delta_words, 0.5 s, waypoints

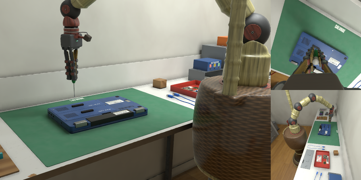R -265 276 1207, 1 100 -1, 36 0 93, 13. Base. Camera 448, 1 27 96, 100 -2 0

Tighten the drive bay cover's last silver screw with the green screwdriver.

R right 33 away 30 ccw 63 close 12 B500500500
